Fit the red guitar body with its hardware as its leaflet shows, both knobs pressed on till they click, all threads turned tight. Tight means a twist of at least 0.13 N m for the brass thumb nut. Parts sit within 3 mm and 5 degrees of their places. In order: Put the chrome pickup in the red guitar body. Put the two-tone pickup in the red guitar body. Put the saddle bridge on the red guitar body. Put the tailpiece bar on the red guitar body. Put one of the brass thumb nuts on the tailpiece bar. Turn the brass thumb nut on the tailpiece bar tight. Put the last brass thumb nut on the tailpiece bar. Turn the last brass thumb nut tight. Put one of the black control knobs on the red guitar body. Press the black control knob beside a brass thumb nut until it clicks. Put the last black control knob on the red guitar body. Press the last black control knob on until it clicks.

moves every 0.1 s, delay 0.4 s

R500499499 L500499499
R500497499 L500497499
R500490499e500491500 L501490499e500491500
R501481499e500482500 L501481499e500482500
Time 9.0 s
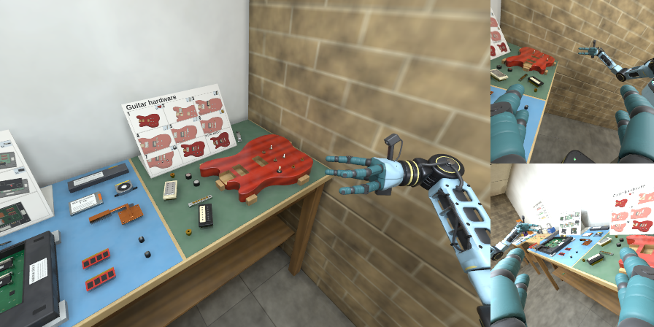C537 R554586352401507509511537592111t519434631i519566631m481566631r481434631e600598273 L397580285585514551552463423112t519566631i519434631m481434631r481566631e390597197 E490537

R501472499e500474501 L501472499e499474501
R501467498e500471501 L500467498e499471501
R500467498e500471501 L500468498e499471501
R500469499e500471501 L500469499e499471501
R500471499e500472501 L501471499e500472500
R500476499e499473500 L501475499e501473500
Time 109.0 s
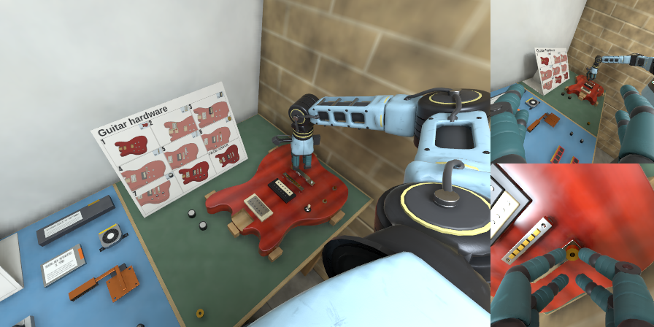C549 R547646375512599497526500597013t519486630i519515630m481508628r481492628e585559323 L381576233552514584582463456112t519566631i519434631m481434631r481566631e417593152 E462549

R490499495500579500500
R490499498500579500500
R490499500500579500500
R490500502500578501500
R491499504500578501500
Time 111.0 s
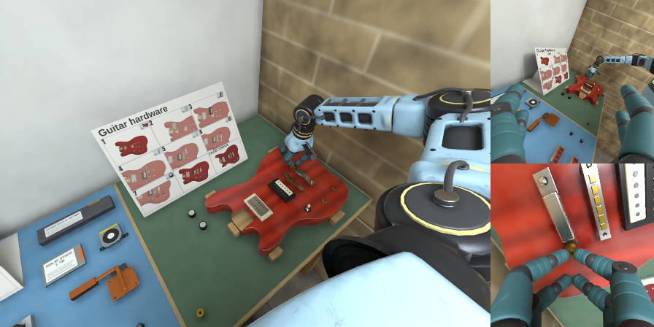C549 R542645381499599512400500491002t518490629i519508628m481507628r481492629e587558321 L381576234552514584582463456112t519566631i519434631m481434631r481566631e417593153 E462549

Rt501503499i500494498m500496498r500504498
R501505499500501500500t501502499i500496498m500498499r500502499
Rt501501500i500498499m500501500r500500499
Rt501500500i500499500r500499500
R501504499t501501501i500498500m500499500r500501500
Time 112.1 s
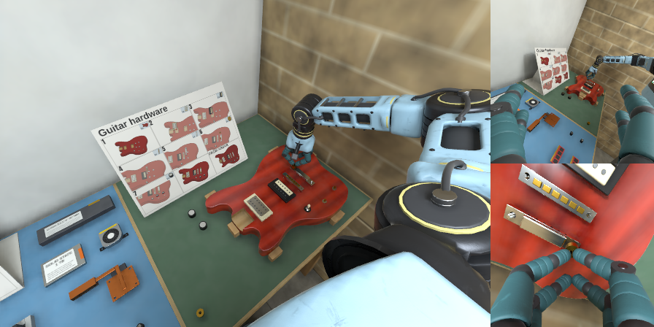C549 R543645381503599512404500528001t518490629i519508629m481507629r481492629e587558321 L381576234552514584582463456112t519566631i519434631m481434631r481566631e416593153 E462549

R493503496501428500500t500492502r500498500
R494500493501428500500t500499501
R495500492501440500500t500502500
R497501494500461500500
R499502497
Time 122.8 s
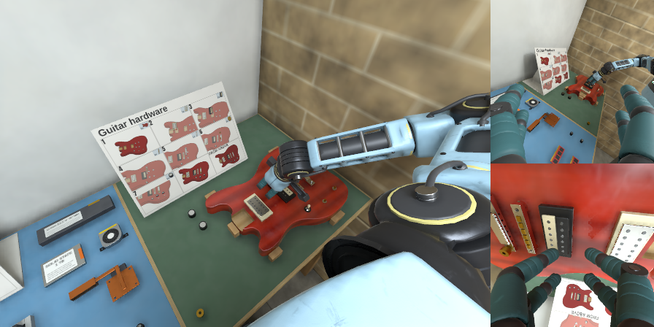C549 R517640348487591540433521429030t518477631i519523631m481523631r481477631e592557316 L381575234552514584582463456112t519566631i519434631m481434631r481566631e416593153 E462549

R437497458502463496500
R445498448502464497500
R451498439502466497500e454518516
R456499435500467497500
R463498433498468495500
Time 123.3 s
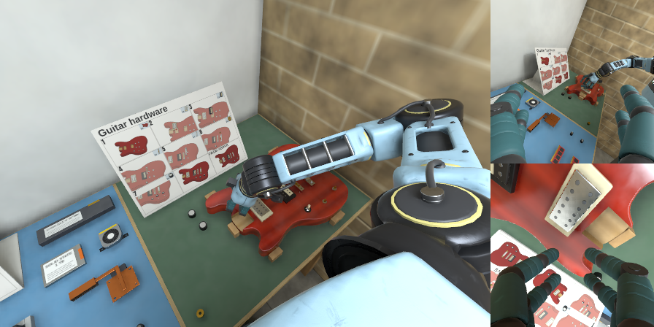C549 R489639335473591533483529406030t518477631i519523631m481523631r481477631e577567326 L381576233552514584582463456112t519566631i519434631m481434631r481566631e417593152 E462549

R471499432495469493500
R487500429493470490500
R501500428491471487500e461508503
R512500428490472485500e462507501
R516501430490472484500e460507499
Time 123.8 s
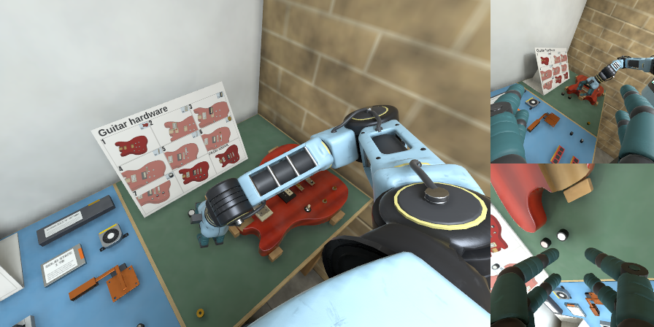C549 R472639310467593518528528408030t518477631i519523631m481523631r481477631e558574332 L382576233552514584582463456112t519566631i519434631m481434631r481566631e417593152 E462549

R509503435492474485500
R498504442493476487500
R490505453495481491500
R486505463497485495500
R490503477498491498500
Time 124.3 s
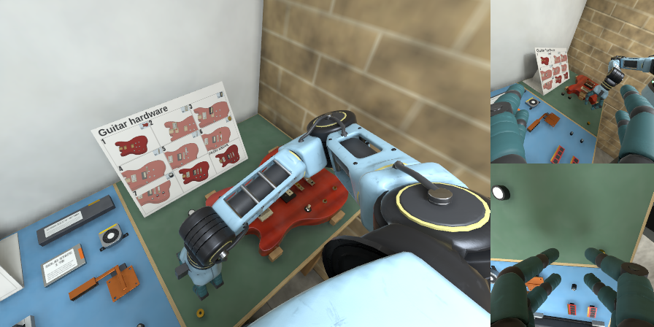C549 R473639281482598497565509425030t518477631i519523631m481523631r481477631e541578332 L382575233552514584582463456112t519566631i519434631m481434631r481566631e417593152 E462549

hold
R500500496
hold
hold
hold
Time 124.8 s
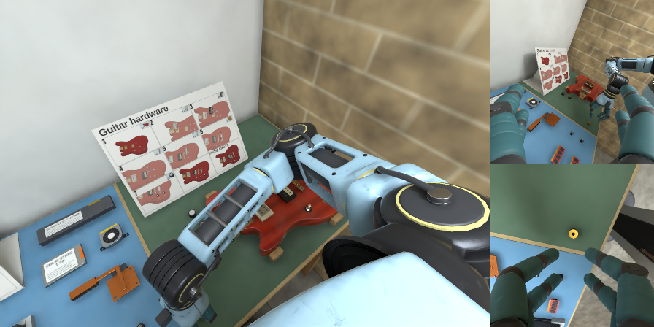C549 R470641267492599490579500439030t518477631i519523631m481523631r481477631e527582328 L382576234552514584582463456112t519566631i519434631m481434631r481566631e417593153 E462549

hold
hold
R502500501
hold
hold
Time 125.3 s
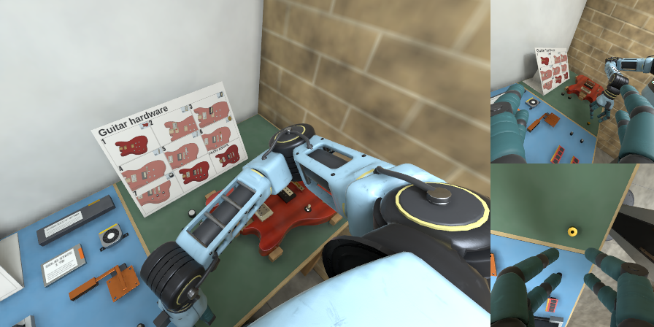C549 R469641267492599490579500439030t518477631i519523631m481523631r481477631e526582328 L382576233552514584582463456112t519566631i519434631m481434631r481566631e417593153 E462549

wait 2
R502507500
R502515500
R502524500501499500500
R503529499
R502531499
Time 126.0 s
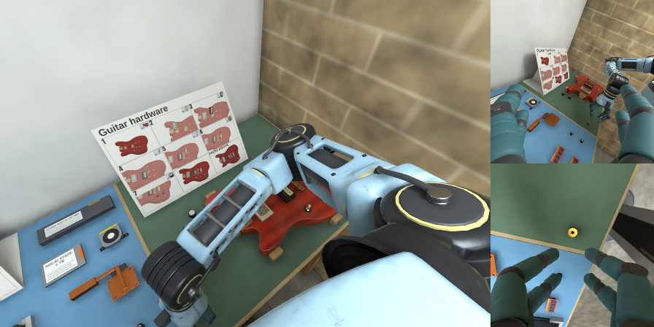C549 R470641267492599490579500439030t518477631i519523631m481523631r481477631e526582328 L382576233552514584582463456112t519566631i519434631m481434631r481566631e417593152 E462549

R502532499500500500500
R502528500
R502524500
R502517500
R501512500
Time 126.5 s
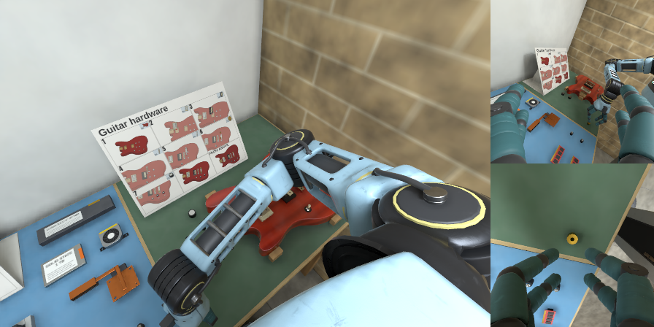C549 R470651267493599491580500440030t518477631i519523631m481523631r481477631e527586326 L382576233552514584582463456112t519566631i519434631m481434631r481566631e417593152 E462549

R501507500
hold
hold
hold
R502500500t500506500i500494500m500495500r500506500
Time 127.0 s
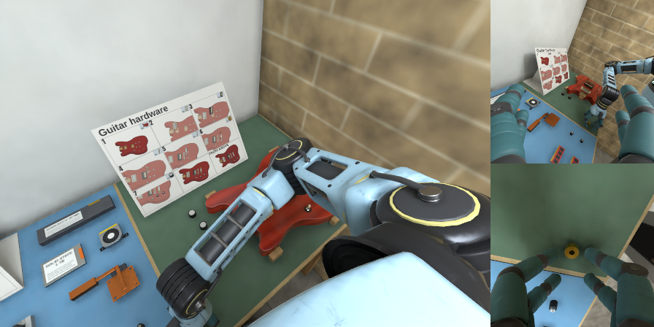C549 R470660267493599490580500439030t518477631i519523631m481523631r481477631e528589324 L382576233552514584582463456112t519566631i519434631m481434631r481566631e417593153 E462549

Rt500502500i500498500m500498500r500502500
Rt500504499i500493498m500493498r500507498
Rt500505500i500495500m500495500r500505500
Rt500504500
Rt500504501i500497501r500503501
Rt500504500i500497500m500497500r500503500
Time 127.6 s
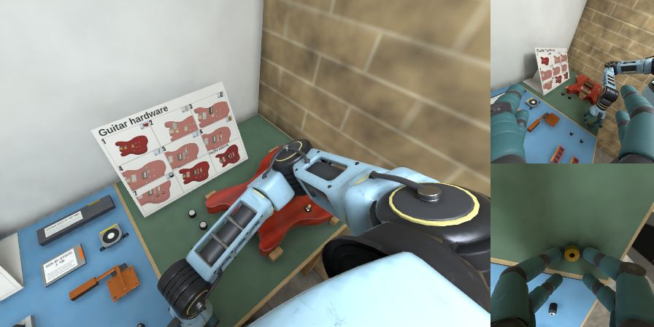C549 R470660267493599491580500439023t518480631i519520631m481520631r481480631e528589324 L382576233552514584582463456112t519566631i519434631m481434631r481566631e417593153 E462549

Rt500502499i500497499r500503499
Rt500505498i500492497m500493498r500507497
Rt500507496i500487494m500489495r500511495
Rt500507497i500488495
Rt500508497i500487495m500492497r500508497
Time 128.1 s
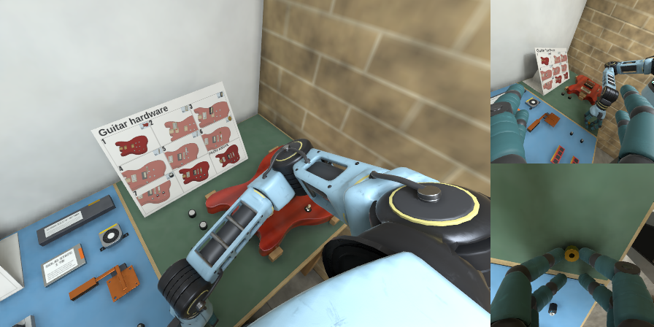C549 R470660267493599491580500439014t518485631i519515631m481515631r481486631e528589324 L382576233552514584582463456112t519566631i519434631m481434631r481566631e417593153 E462549

Rm500496499r500504499
Rr500504499
hold
hold
R501486500e497492504
R503473502500499501500
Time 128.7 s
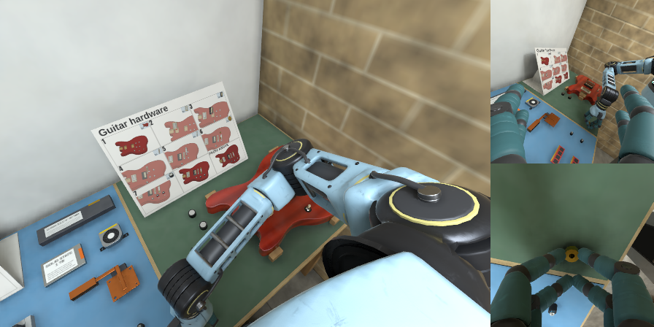C549 R470660267493599491580500439012t518486630i519514630m481507628r481494628e528589324 L382576233552514584582463456112t519566631i519434631m481434631r481566631e417593153 E462549

R513461513502491503500
R522459526505482506500
R519464542510474511500
R507472553515470515500
R490481561518469516500
R481486565521470514500e523468512
R494489565524470511500
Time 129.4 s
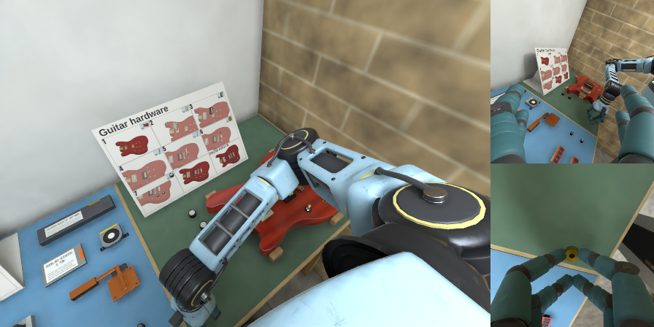C549 R474649272489599492586505448012t518486630i519514630m481507628r481494628e535580331 L382576234552514584582463456112t519566631i519434631m481434631r481566631e417593153 E462549

R517491562527469507500
R538491560527467501500
R549492559527467495500
R553493559525466489500e560471489
R554494558523466484500e557474484
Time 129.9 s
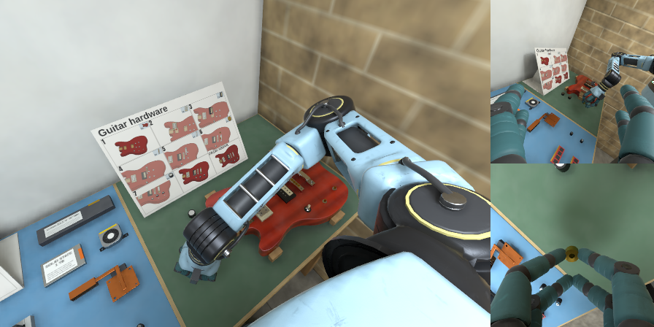C549 R471642296470595510595530493011t518486630i519514630m481507628r481494628e548567335 L382576233552514584582463456112t519566631i519434631m481434631r481566631e417593152 E462549

R555495557522466480500e557482478
R556496555520466478500e557490472
R558497554518465476500e554497467
R560498553516465475500
R562498553514464474500
